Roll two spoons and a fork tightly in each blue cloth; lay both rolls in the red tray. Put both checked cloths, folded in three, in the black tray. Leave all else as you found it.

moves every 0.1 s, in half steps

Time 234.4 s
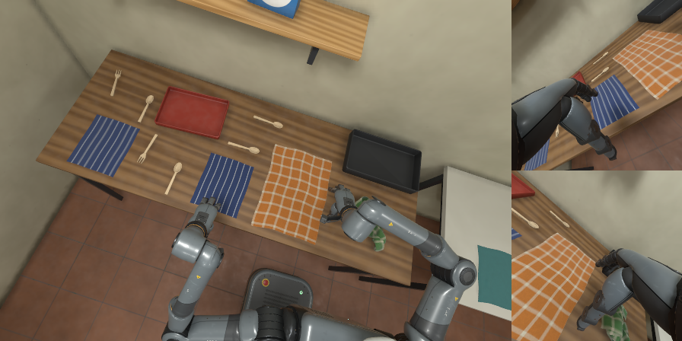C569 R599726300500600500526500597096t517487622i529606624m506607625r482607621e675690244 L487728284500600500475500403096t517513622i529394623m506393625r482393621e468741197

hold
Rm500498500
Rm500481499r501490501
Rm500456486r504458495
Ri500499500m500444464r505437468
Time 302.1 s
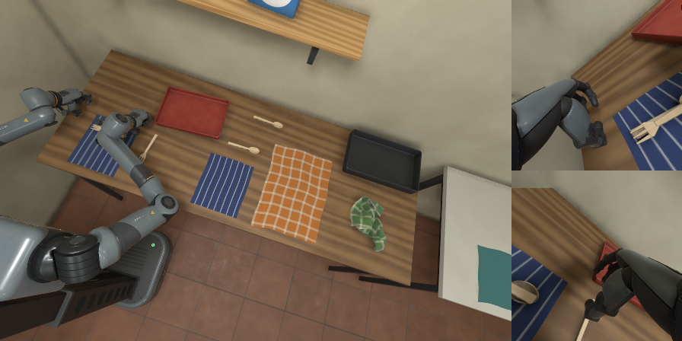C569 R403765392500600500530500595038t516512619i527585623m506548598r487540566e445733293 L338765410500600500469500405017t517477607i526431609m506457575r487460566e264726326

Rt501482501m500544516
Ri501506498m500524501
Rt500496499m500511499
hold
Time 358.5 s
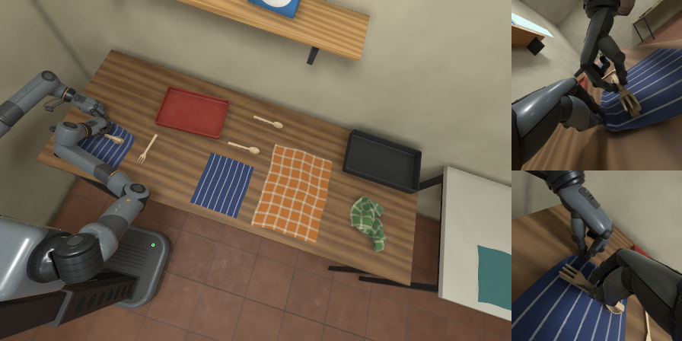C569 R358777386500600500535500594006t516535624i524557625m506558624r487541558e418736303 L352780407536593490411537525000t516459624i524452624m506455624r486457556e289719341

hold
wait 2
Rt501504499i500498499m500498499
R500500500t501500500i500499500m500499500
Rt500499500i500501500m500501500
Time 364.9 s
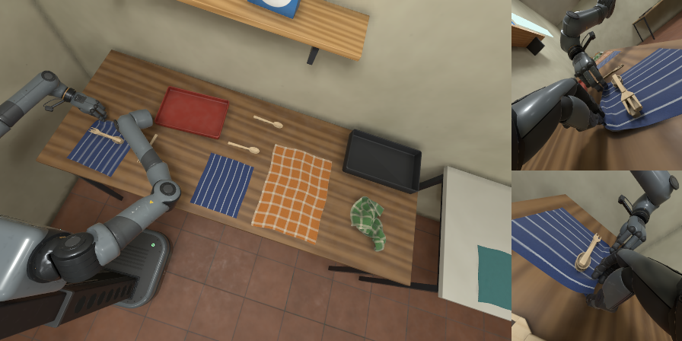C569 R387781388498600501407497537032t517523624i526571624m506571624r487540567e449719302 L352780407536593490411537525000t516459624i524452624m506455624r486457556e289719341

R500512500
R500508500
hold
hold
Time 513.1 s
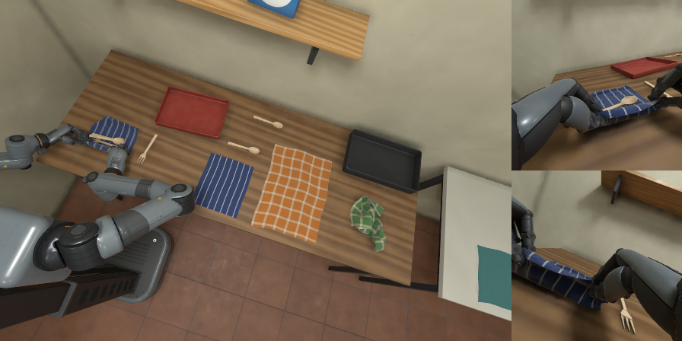C569 R381775365485576563527442577000t516538625i524550625m506549625r486543556e463716299 L343773375555583502473520406000t517463625i524450625m506452625r486457557e238710308

R503500501496480505500 L504498502493500507500
R504498502493474507500e526456493 L502498503489498509500
R504498502494470509500 L499500503487498510500
R504498502494470509500 L499500503487500510500
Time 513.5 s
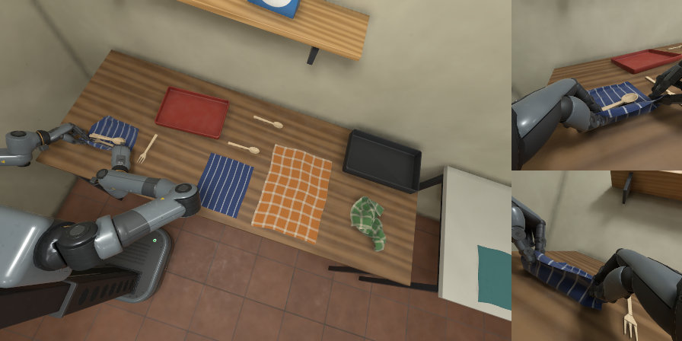C569 R381775365468577555513446583000t516538625i524550625m506549625r486543556e468708297 L343773375550587496473511404000t517463625i524450625m506452625r486457557e239703314

R504498502493472507500 L499500503489500512500
R504498502491472508500 L499498503489500512500
R502498503492470510500 L500498504487500510500
R504498502494470509500 L500500504487500510500e510472527
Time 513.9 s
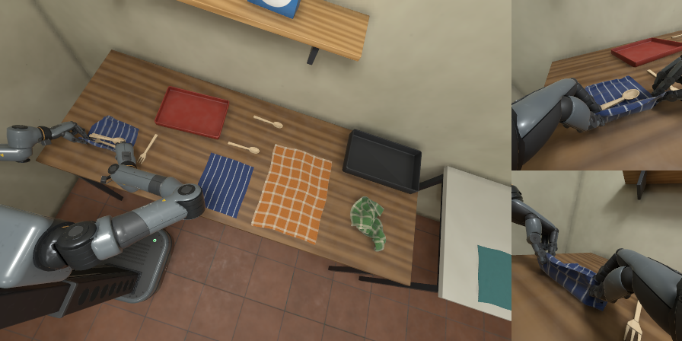C569 R381774366453578542498452587000t516538624i524550625m506549625r486543556e472700294 L343773376543590488473500404000t517462625i524450625m506452625r486457557e241697321

R504498502494470509500 L500500504486500508500
R502500503494472509500 L500500504488500507500
R502500503494472509500 L499500503487500506500
R503498505494470509500 L499500503485502507500
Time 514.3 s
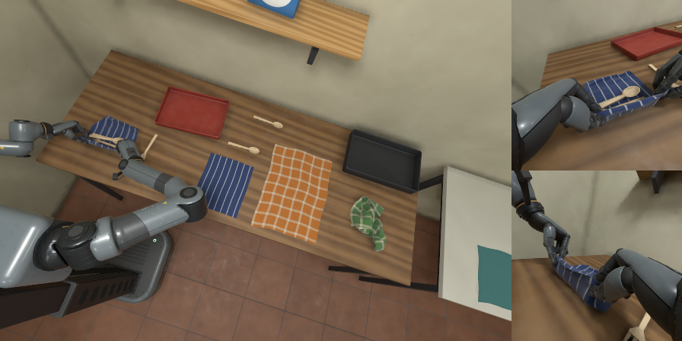C569 R381774366441576527482455587000t516538624i524550625m506549625r486543556e474698291 L343773377538590479473489404000t517462625i524450625m506452625r486457557e243693325

R502498503493470507500 L500500504485502507500
R502500503490472506500 L500498504486500508500
R500500504484478501500 L499500506486500508500e514478522
R498498504480482494500 L499500506487502506500
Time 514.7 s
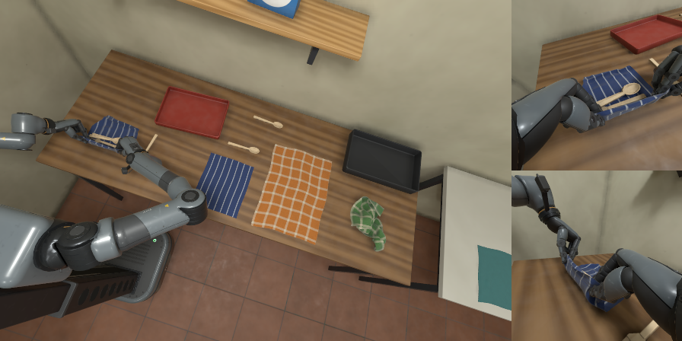C569 R381774366435576508467463587000t516538624i524550625m506549625r486543556e475700290 L343773377533589469473478406000t517462625i524450625m506452625r486457557e246689330

R497494507477484489500t503520493 L497500507487502506500
R498496508475484487500 L498500504485500507500
R498496508477486489500i499489496 L499500506485500507500
R498496504477488489500 L500500504485500507500
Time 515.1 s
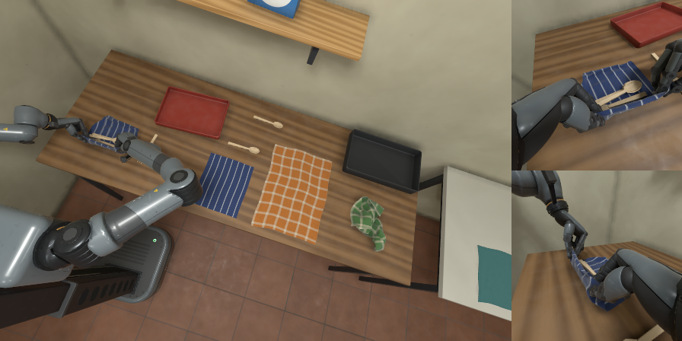C569 R381773367442580487455482587000t516538624i524551625m506549625r486543556e470687301 L342773378530587460474467409000t517462624i524450625m506452625r486457557e249686334

R498496504477500486500 L500498504486502508500
R496496505479512485500 L500498504488502507500
R496496505481518484500 L499500506487500506500
R496498505482518483500 L497502507487500506500
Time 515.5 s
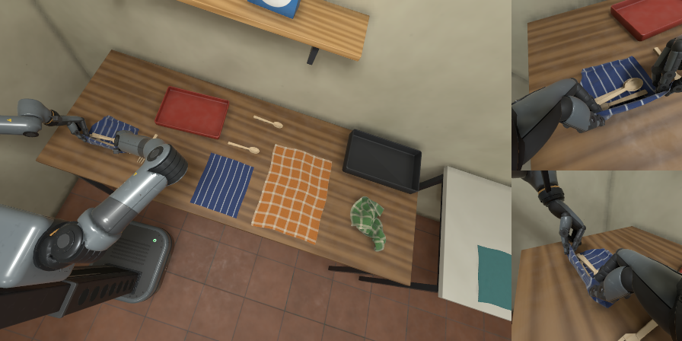C569 R380773368449583478462500592000t516539624i524551625m506549625r486543556e459670313 L342773379525584451476457413000t517462624i524450625m506452625r486457557e252685337

R499498506482518483500 L500500507487502506500
R500498507481518484500e404422538 L501500506484502505500
R500498507481518484500 L503500508484500505500
R496498505480516487500 L500500507487500506500
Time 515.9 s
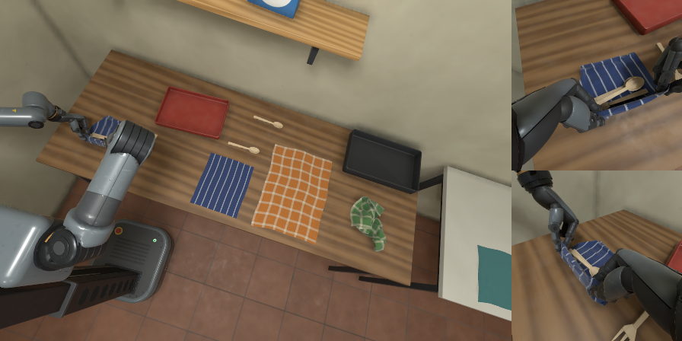C569 R381772369456585473475517595000t516539624i524551625m506549625r486543556e440654321 L342773380522579442477446419000t517462624i524450625m506452625r486457557e256686341

R497500507476514491500 L500502507487502506500
R500502507472512496500 L501502506486502504500e524496520
R503502508471510499500 L504502507484502505500
R504502510472510501500e523528502 L503500508485500507500
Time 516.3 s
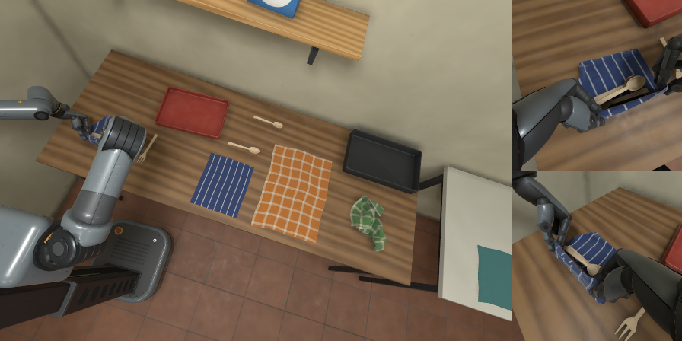C569 R381772370455580460484537592000t516539624i524551625m506549625r486543556e435653323 L342774381518572434478437425000t517462624i524450625m506452625r486457557e260685344

R502502511472510501500e531534500 L501502506487500506500
R501502509471510499500e527538502 L500502507487502506500
R499502510471510499500e521540503 L500500507486502504500
R502502511472510501500e517540504 L501500506486500504500
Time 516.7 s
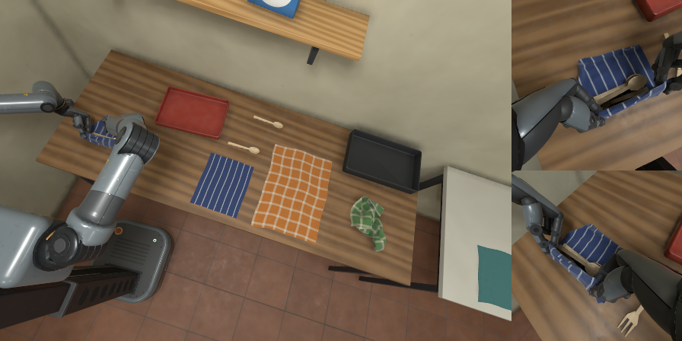C569 R381773372452571449490554584000t516539624i524551625m506549625r486543556e441661323 L342774383516567427480430431000t517462624i524450625m506452625r486457557e265687348

R503502508475510501500e519540500 L501502506487500506500
R501502506479508501500e517542501 L500502504489502505500
R500502504484506501500 L501500502492502503500
R499500503490504499500 L500500500497500502500
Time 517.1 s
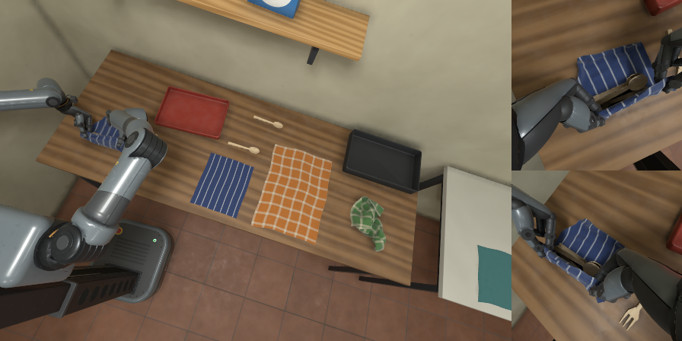C569 R381773373447561441495567574000t516539624i524551625m506549625r486543556e444669324 L343774383513561422482424438000t517462624i524450625m506452625r486457557e269689350

R498500501496502500500e503510501 L498500501498500501500
Re506508499
R502500499
hold
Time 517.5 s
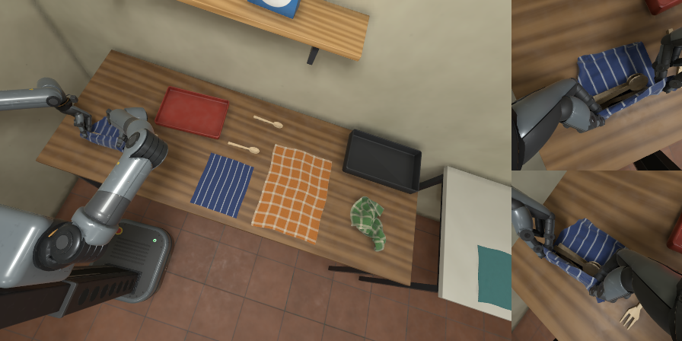C569 R381773373447560440495568573000t516539624i524551625m506549625r486543556e444670324 L342774383513560421482423438000t517462624i524450625m506452625r486457557e269689350

hold
hold
hold
hold
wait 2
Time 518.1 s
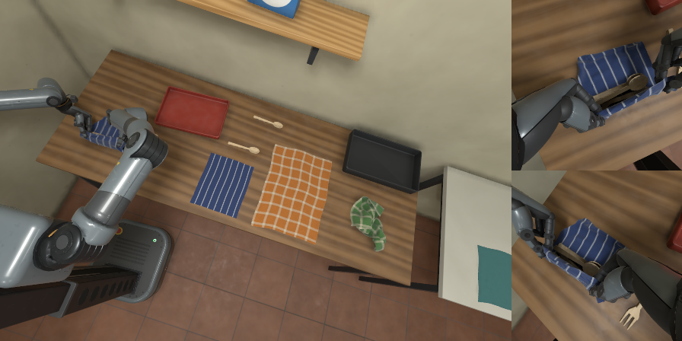C569 R381773373447560440495568573000t516539624i524551625m506549625r486543556e444670324 L342774383513561421482423438000t517462624i524450625m506452625r486457557e269689350

hold
hold
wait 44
R501500502 L501500502
R502502503499500498500
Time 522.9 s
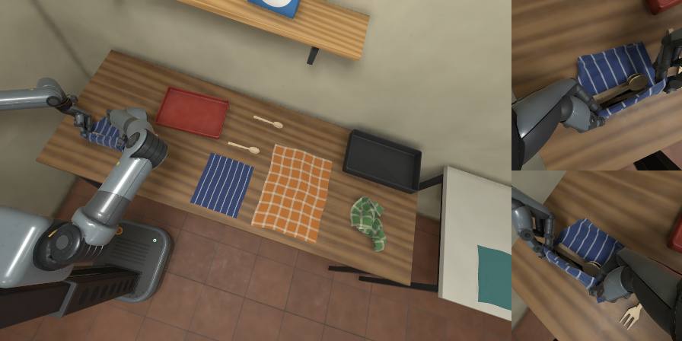C569 R381773373447560441495568573000t516539624i524551625m506549625r486543556e445670324 L342774384513561421482424438000t517462624i524450625m506452625r486457557e269689350

R501502506 L500502504
R503502508499502498500 L501504506
R504504510499502498500 L503504508
R505504508498502497500 L503502508
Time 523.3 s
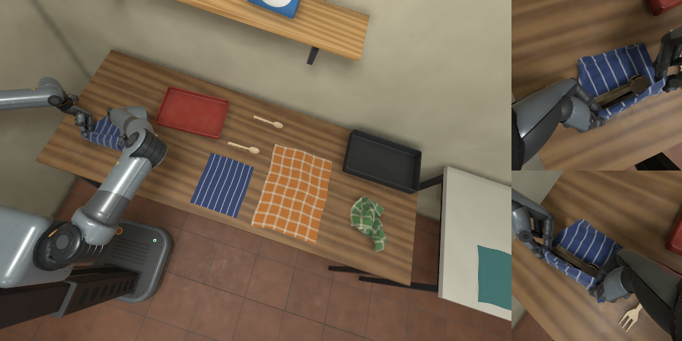C569 R381773375447561440497569573000t516539624i524551625m506549625r486543556e444671324 L343774385513560421482423438000t517462624i524450625m506452625r486457557e270689351

R505504508 L503502508
R504502510499502498500 L501504506
R503504508497502499500 L500504504
R503502508 L500502504
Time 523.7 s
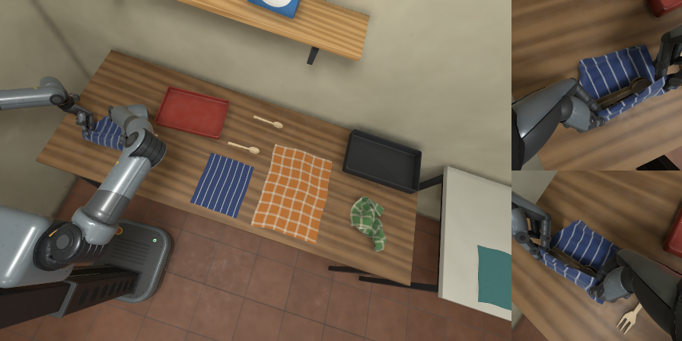C569 R382774377447560440499570572000t516539624i524551625m506549625r486543556e443673325 L343775386513560421482423438000t517462624i524450625m506452625r486457557e272690351

L500500504
R502500503
R501500502499502498500 L501500502
hold
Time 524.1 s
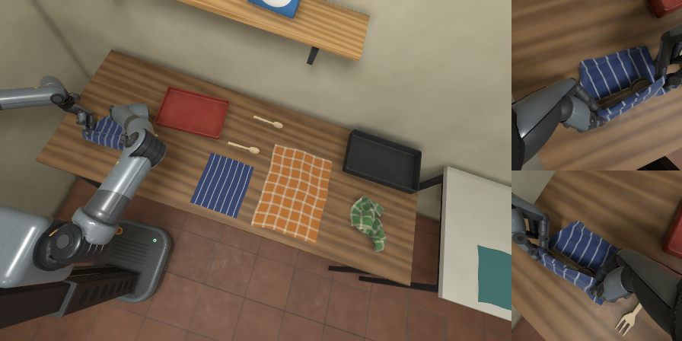C569 R383775378447560440499570571000t516539624i524551625m506549625r486543556e442673325 L343775387513560421482423438000t517462624i524450625m506452625r486457557e272691351

hold
hold
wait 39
R501500502 L500500500
R502502503 L499500503
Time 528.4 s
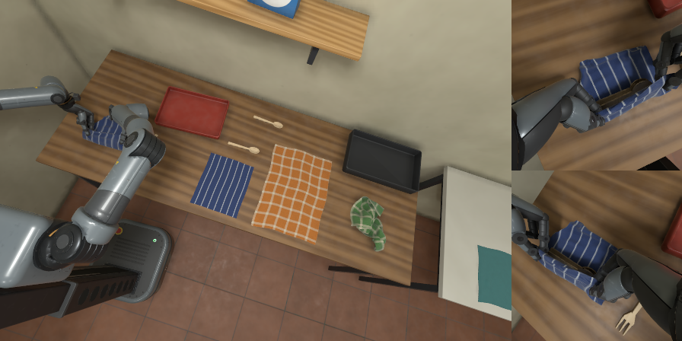C569 R383775378447560440500571571000t516539624i524551625m506549625r486543556e442673325 L343776387513561421482424438000t517462624i524450625m506452625r486457557e272691351

R503504505 L500502504
R503504508499502498500 L501502506
R504504510 L501502506
R504504510499502498500 L501502506
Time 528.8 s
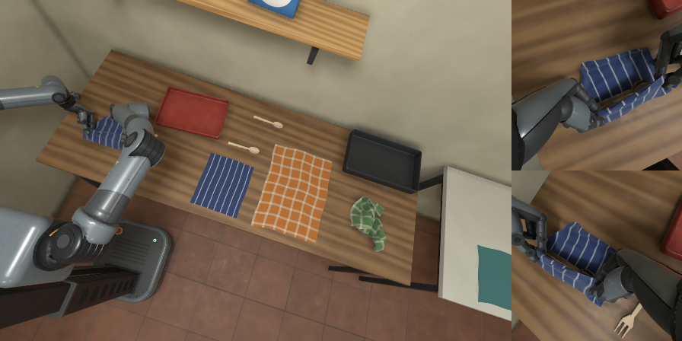C569 R383775379447560440501571571000t516539624i524551625m506549625r486543556e441675326 L344776388513561421482423438000t517462624i524450625m506452625r486457557e273691352

R503504508 L500502504
R501502506499500498500 L500502504
R503502505499500498500
L499500503
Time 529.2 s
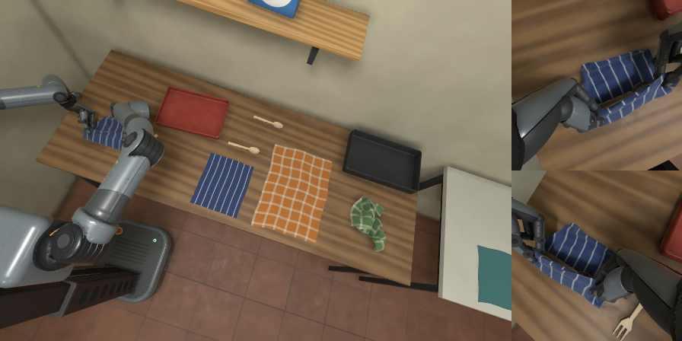C569 R384776381447560440502572570000t516539624i524551625m506549625r486543556e440676326 L344776389513560421482423438000t517462624i524450625m506452625r486457557e274692352

hold
R500500500
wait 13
Rt502512496i500494498m500497497r500499502 Lt501487495i500505498m500503497r500501502
Rt501501498i500504499m500507499r500499505 Lt500498498i501493501m500493499r500502506
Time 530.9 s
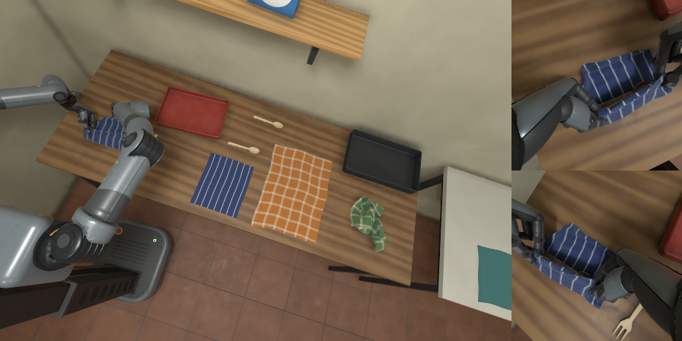C569 R384776381447560440502571570000t516539624i524552625m506549625r486543557e440676326 L344776389513561421482423438000t517462624i524449625m506452625r486457557e274692352

Rt501492499i501509500m500514500r500498509 Lt500506499i501488500m500486500r500501507
Rt500490500i501510500m500514500r500498508 Lt500507499i501486500m500485500r500501505
Rt500490500i501511499r500499505 Lt500508500i501489498m500490501r500501505
Rt500496500i500505499m500503500r500500502 Li500495499
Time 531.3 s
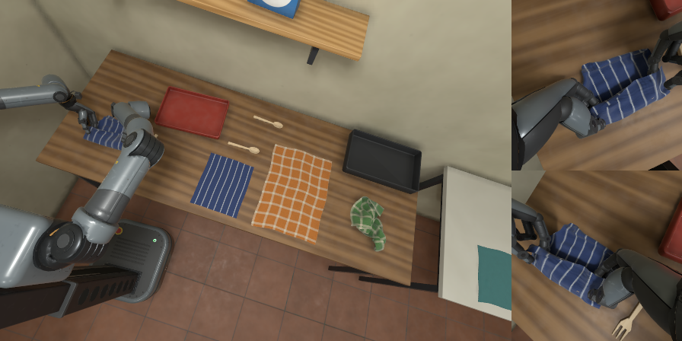C569 R384776381447560440502571570013t517532623i525560625m506562625r487540565e440676326 L344776389513561421482423438011t517467623i525439625m506439624r487459564e274692352

Rr500500501
Li500501500
Lt500500501
Lm500501500
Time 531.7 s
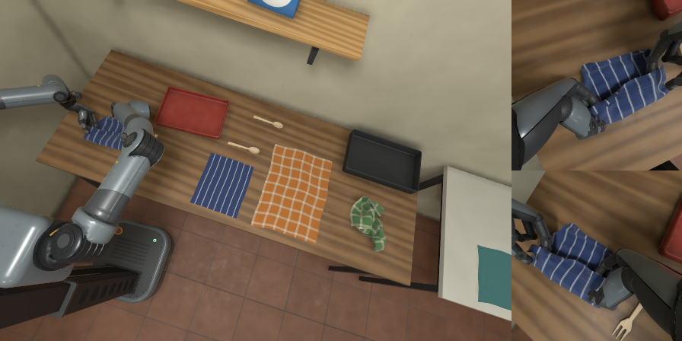C569 R384776381447560440502572570017t517530623i525564624m506564625r487540567e440676326 L344776389513561421482423438017t517470623i525437624m506436625r487460566e274692352

Re516518495 Lt500499500
Re532536487
Re538546481 Le500502500
Re536552478
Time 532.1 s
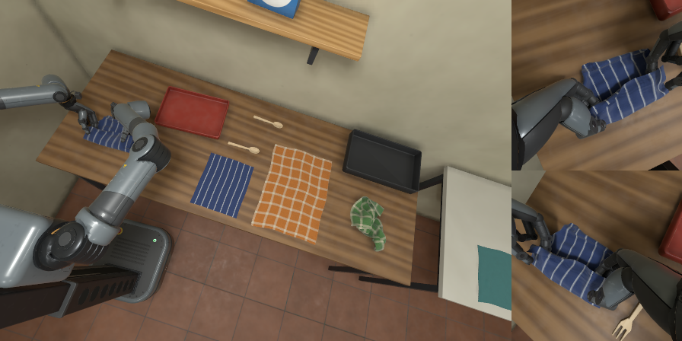C569 R384776381448560440502572570017t517530623i525564624m506563625r487540567e445682324 L344776390513561421482424438016t517469623i525437624m506437625r487460567e274692352

Re531558478
R500500500e526560477
Re522564475
Re515566474 Lm500499500
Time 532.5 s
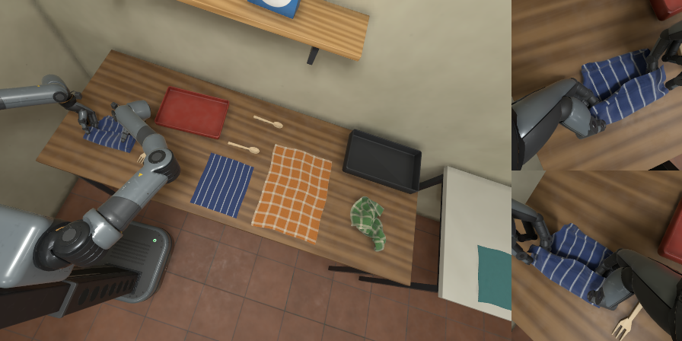C569 R384776381448560440502572570017t517530623i525564624m506563625r487540567e451695319 L344776389513561421482423438015t517469623i525437624m506438625r487460567e274692352

R500500500e508568474
Re500570474
R500500500e494568475
Re488566477
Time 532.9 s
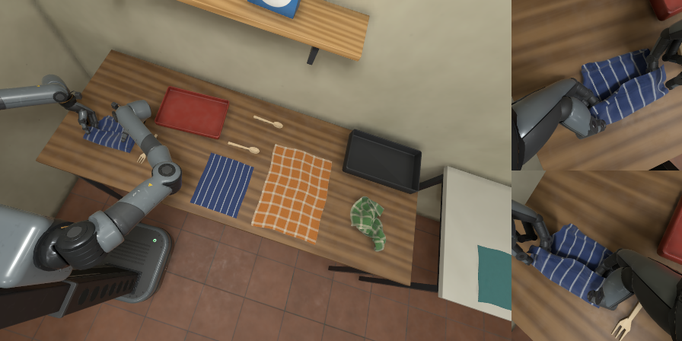C569 R384776381447560440502572570017t517530623i525564624m506563625r487540567e451710314 L344776389513561421482423438016t517469623i525437624m506437625r487460567e274692352

R501500502503500498500e490548480 L501500502502500499500
R499500503507502496500 L502500503508500497500
R500500504511502495500 L503500505515500498500
R501500506516500492500 L503500505520500497500
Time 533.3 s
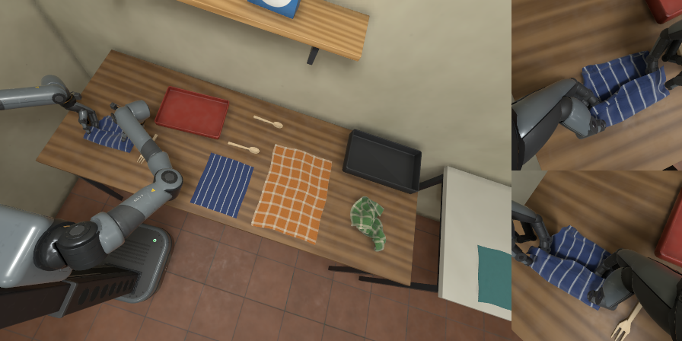C569 R384777382448564443505568573017t517530623i525564624m506563625r487540567e451716311 L344777390514565425481427434016t517469623i525437624m506437625r487460567e273691351

R501500509518500491500 L504500507521502496500
R501500509518502491500 L505500508521502496500
R500502507520502490500 L505502508521500496500
R500502507520500490500 L504502510523500495500
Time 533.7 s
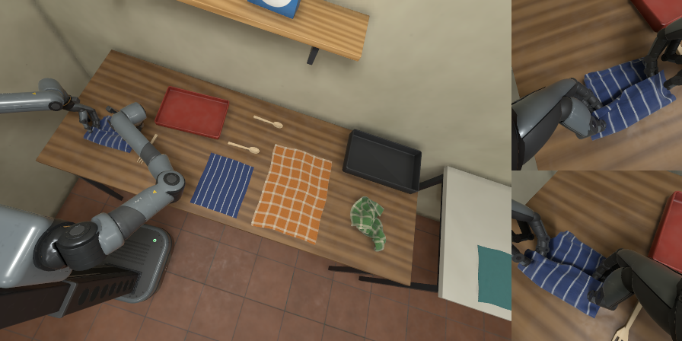C569 R385777384453575453510557582017t517530623i525564624m506563625r487540567e453716309 L345777393515575436479439424016t517469623i525437624m506437625r487460567e269690350

R501500509518500491500 L504502510523502495500
R502500511518502491500 L505500511520502495500
R503500512518504491500 L506500513518500496500
R503500512518502491500 L506500513520500497500
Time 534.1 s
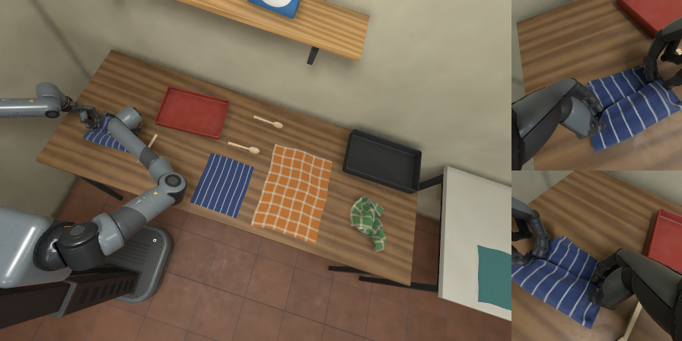C569 R385777387458583463514546588017t517530623i525564624m506563625r487540567e455716308 L346778395516583447476451416016t517469623i525437624m506437625r487460567e266690348

R504500514518502491500 L506500513521500496500e493494497
R503500512518502491500 L506500513521500496500e492496495
R503498512518502491500 L504498514521500496500
R503498512518502491500 L505500511521502496500
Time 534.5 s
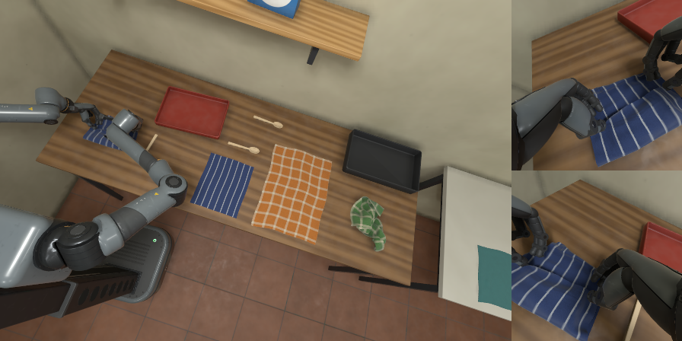C569 R386778390463590475518533593017t517530623i525564624m506563625r487540567e455717306 L347778399518590460475465410016t517469623i525437624m506437625r487460567e264689347

R500496512516502495500 L503496512517500497500
R502490511511504495500 L503490512512500497500
R503488508508504497500 L503486512508500497500
R501486506506502499500 L501486509506500499500
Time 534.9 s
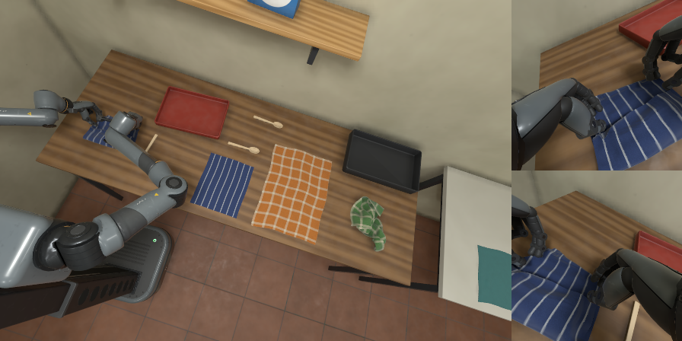C569 R387776393467593486521522595017t517530623i525564624m506563625r487540567e455717306 L348776402520593470473476407016t517469623i525437624m506437625r487460567e262690346

R501486506503502498500 L501484509506500499500
R501484506503502498500 L501484509506500499500
R500484504504502500500 L500486507
R502486503504502500500 L501488506503500498500
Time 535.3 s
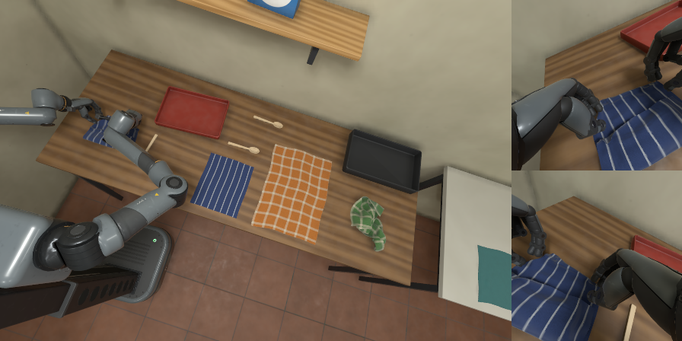C569 R387773394468594489523519596017t517530623i525564624m506563625r487540567e456717306 L348773404521594474473480406016t517469623i525437624m506437625r487460567e261689345

R502492503503502498500 L500490504503500498500
R501494502 L499494503
L499496503
hold
